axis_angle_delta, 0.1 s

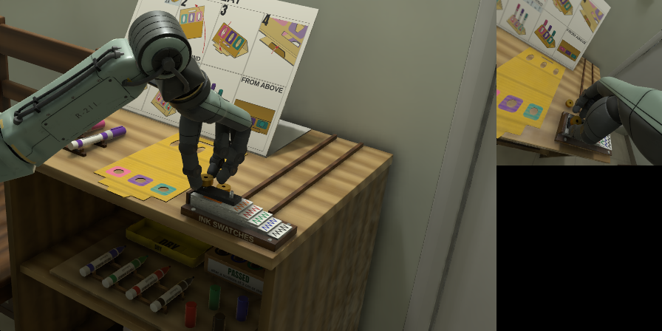R 516 -188 64, 0 0 -100, 100 4 0, 26, tips 19 31 149, 31 76 150, 8 76 149, -13 51 67. Camera -122 -898 537, 65 63 -43, 73 -68 9

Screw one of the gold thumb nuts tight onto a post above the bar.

position: 1.1 0.8 -0.1; rotation: -0.04 -0.77 -0.63 0.2; gripper: 2.9; thumb: 0.0 0.1 -0.1; index: 0.0 0.6 0.0; middle: 0.0 0.5 0.0; ring: 0.0 -0.1 0.4
